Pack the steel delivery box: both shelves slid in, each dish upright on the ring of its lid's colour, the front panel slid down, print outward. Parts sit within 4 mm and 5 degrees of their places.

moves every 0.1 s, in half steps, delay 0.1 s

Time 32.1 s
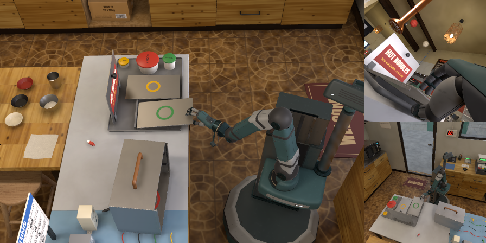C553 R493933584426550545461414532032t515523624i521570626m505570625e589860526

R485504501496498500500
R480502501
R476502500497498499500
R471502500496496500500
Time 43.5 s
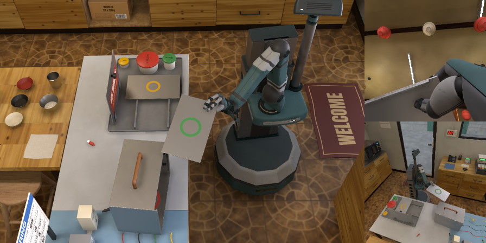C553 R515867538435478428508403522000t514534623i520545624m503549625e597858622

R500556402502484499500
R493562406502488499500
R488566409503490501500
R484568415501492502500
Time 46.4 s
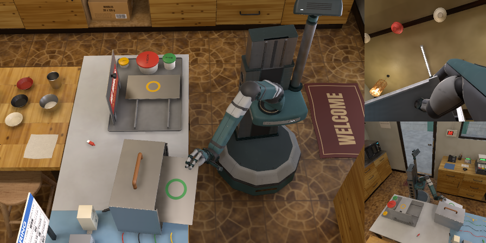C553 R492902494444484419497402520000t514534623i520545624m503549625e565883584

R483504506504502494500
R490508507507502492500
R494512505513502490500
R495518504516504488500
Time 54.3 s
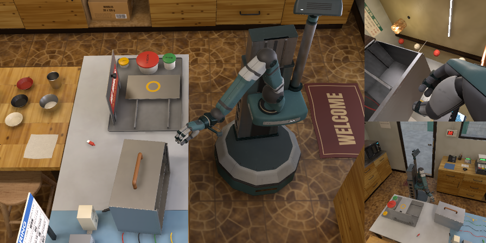C553 R483913540432548445455413479021t515529624i521565625m504565625e587860618

R492506614506520488500
R492506614506520488500
R491506615506522488500
R490506618506522488500
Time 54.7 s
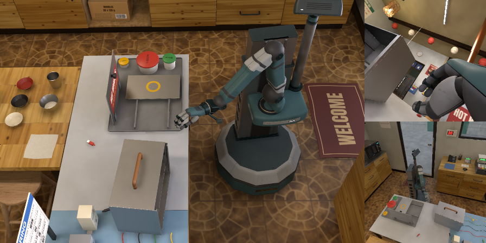C553 R482914564429556457446418483021t515529624i521565625m504565625e597857626

R490506618504524489500
R489506616504524489500
R489508616504524489500
R489508616504526489500
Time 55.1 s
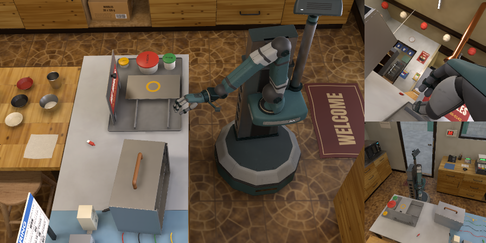C553 R480916588427562470438422491021t515529624i521565625m504565625e605857630

R490508618502526490500
R490508618502526490500
R490508618502526490500
R490508618502528490500
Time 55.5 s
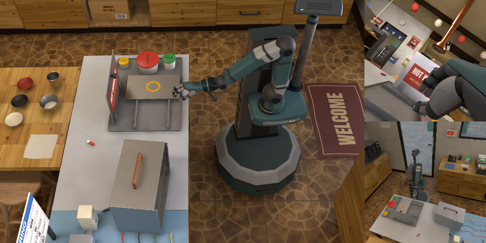C553 R478918611428567484432427503021t515529624i521565625m504565625e609857631

R490508620500528491500
R490508620500528491500
R492508608499524494500
R494506594499520494500
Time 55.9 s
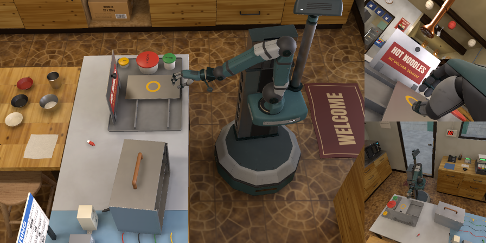C553 R476920634430571496429431516021t515529624i521565625m504565625e609857630

R496504562500514496500
hold
hold
hold
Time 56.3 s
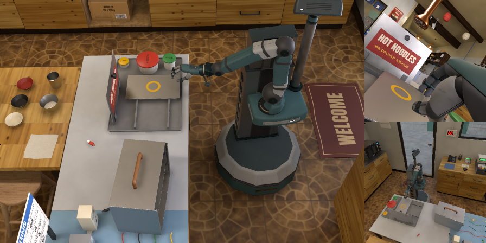C553 R476921642431573500429433520021t515529624i521565625m504565625e608857630

hold
hold
R499500503 B502500501
B510500501
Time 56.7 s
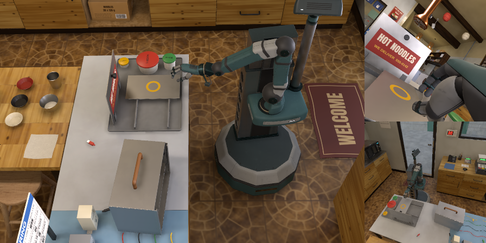C553 R476921642431573500429433520021t515529624i521565625m504565625e608857630

B523500500
R501498497 B536500500
B547500500
B555500500
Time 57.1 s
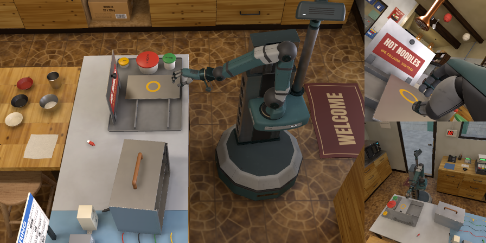C553 R477921628431573500429433520021t515529624i521565625m504565625e610857616

B561500499
B564500499
B563500500
B560500500
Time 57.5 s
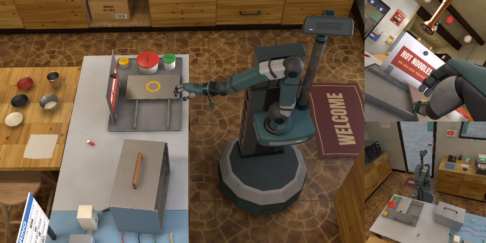C553 R481920602431573501429433520021t515529624i521565625m504565625e613857590

B554500500
B546500500
B536500500
B524500500
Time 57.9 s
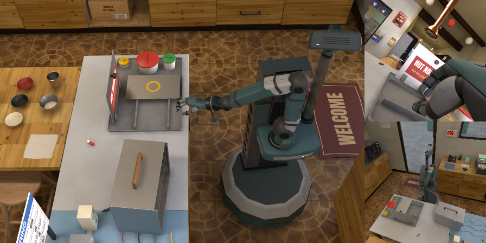C553 R483920582431573501429433520021t515529624i521565625m504565625e615857570

B510500499
B502500492
B501500478
B503500462
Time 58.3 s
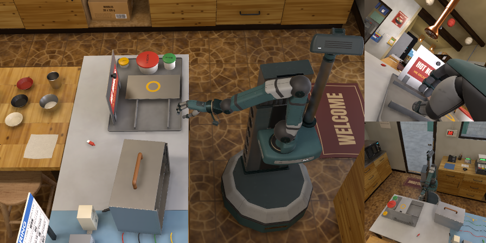C553 R484921583431573503429433522021t515529624i521565625m504565625e615857567

R500500500 B505500447
B506500437
R501500502 B506500431
B506500431
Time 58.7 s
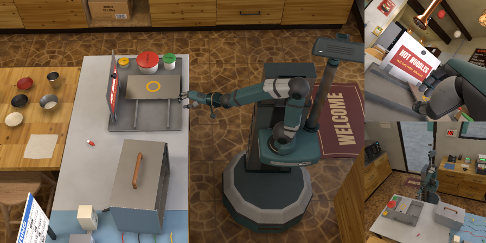C553 R486921603433573515434433534021t515529624i521565625m504565625e613857564

B506500435
B506500444
R500500500 B504500456
B503500471
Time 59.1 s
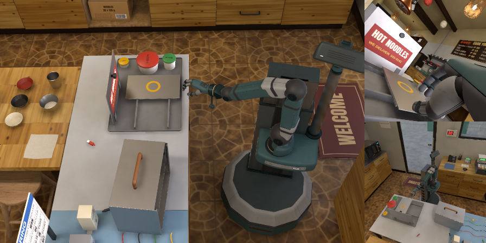C553 R491921622436573526441433545021t515529624i521565625m504565625e610857562

R500500500
R499500498
hold
R500500500
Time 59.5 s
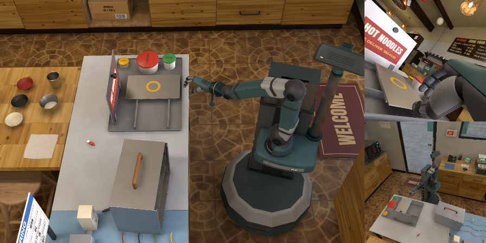C553 R492921624437573527442433546021t515529624i521565625m504565625e609857561

hold
hold
hold
R486520502505498502500
R472540507512496501500
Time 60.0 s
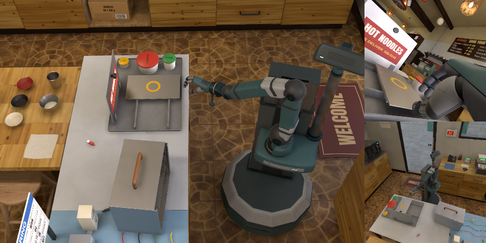C553 R492921624437572527442432546021t515529624i521565625m504565625e607857563

R464550508513496500500
R466546507512496503500
R470536507508498503500
R475524508505498502500
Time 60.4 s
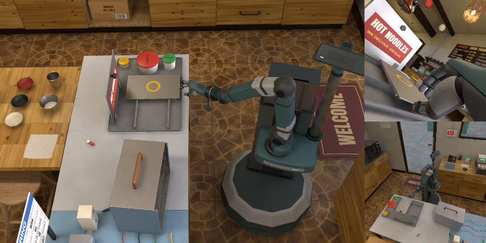C553 R484931625435569532442428538021t515529624i521565625m504565625e595858569

R479516508
R479514508
R479510508
R482510509501500502500
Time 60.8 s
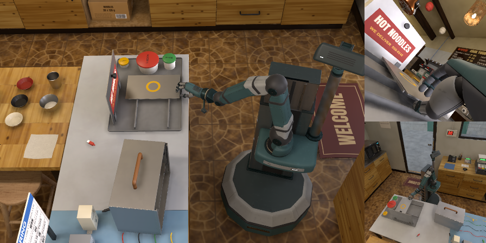C553 R480934627434568532442427536019t515531624i521565625m504565625e589859572

R484506508503500505500t500497500
R489504505503500507500t499496501
R490502502503500507500
R490502502503500507500t499496501
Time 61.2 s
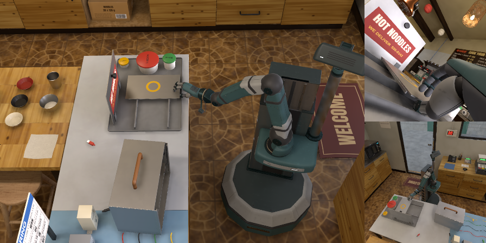C553 R477934629432565534445424535020t515530624i521565625m504565625e585861574

R490502502503500507500
R491504504503500507500
R493504503503500505500t501497500
hold
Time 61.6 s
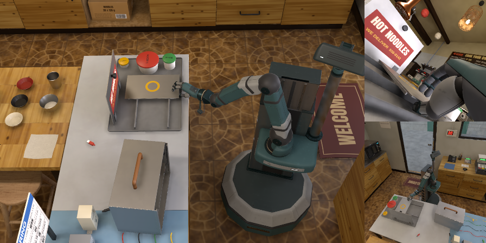C553 R475934629429561535448421533021t515529625i521565625m504565625e583862576

hold
hold
Rt500499500i500496500m500495500
Rt500500501
Rt500500501i500496500m500495500
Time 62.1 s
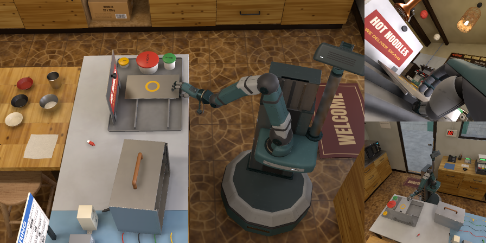C553 R475934630428560535449421532019t515529624i521563625m504563625e582862576

Rt500499500i500496500m500495500
Ri500496500m500495500
Ri500496500m500495500
Rt500499500i500496500m500495500
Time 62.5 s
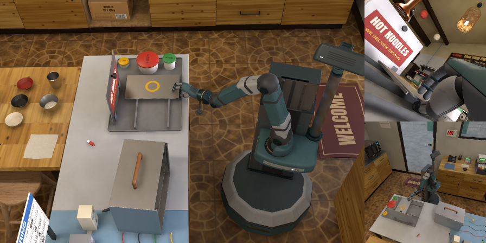C553 R475934629428560535449420532013t515529624i521558625m504557626e582862576

Ri500496500m500500499
Ri500495500m500500499
Rt500502500m500498499
Rt501512497i500494497m501494498
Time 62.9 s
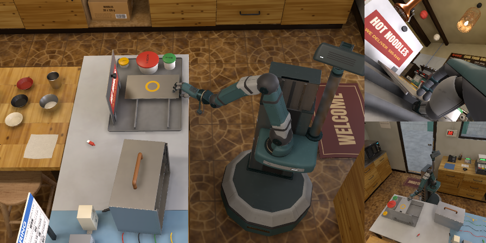C553 R475934629428560535449420532011t515529624i521554626m504556625e582862576

Rt502523493i499488494m501491497
Rt503530488i498483491m501488494
Rt503527489i498485492m500487494
hold
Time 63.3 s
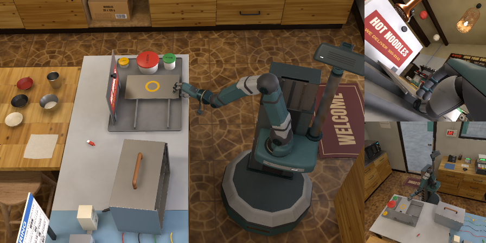C553 R475934630428559536450420532005t516533623i524551624m505556626e582862576

Ri494487493
R499504498t502527489
hold
hold
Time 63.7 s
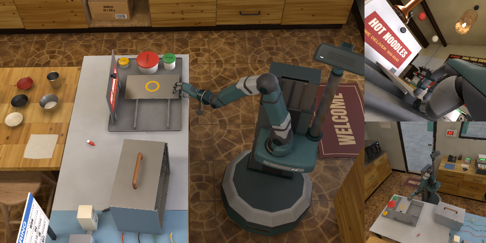C553 R475934629427558536451419531006t516532624i527550624m503555625e582862576

R500502500497500495500t503527489i492486493
R500500500498500496500
R500498500499500498500t504527489i492485492m502487493
hold
R500500500498500496500
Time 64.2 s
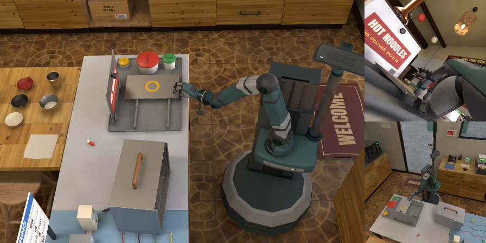C553 R475933629426556537452418530004t516533623i525550624m503555626e581862577

R500498500499500498500
R503498501
R509498500499500498500t504524490m502486492
R520498499500502500500
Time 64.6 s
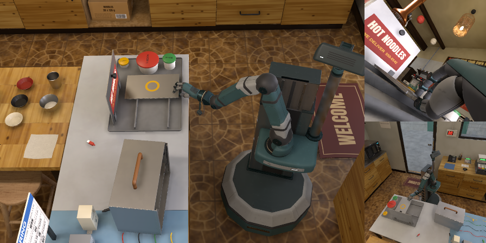C553 R475933629425555537453417529003t516534623i524550624m503555626e582862576

R533498500
R545498501498504501500
R553498499498506501500t504524491i496485492m504486492
R555498500500506500500
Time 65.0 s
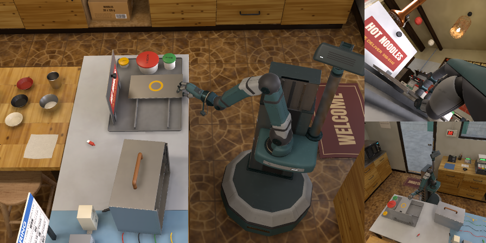C553 R482932628424552539456415529002t515535622i524550624m501554624e586861575

R554496501501506502500
R549498501501506502500i499487493m502489494
R535500503i500489495m502490495
R517500503
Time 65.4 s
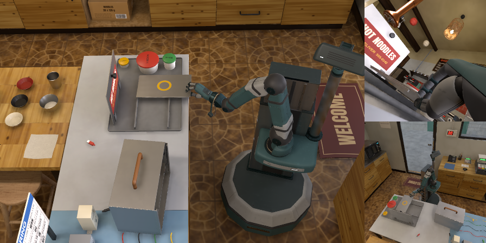C553 R493931628425550543460413529000t516535623i520549623m504552623e591859573

hold
Ri497487493m499491495
hold
Rt501512496i498493497m499495498
Rt501500500i501500500m501500500
Rt501498500i501502500m501502500
